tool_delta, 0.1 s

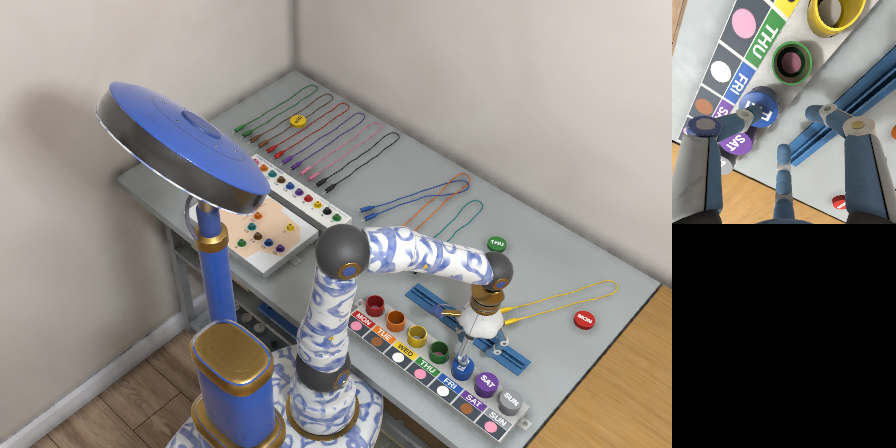R 312 1425 989, -3 100 -3, 58 4 82, 56, tips 0 -36 146, 31 18 147, -31 18 147. Base. Camera 1487, 1 73 69, 100 -2 0

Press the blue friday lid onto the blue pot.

R500500495496500500501t500499501i500500500m500500500
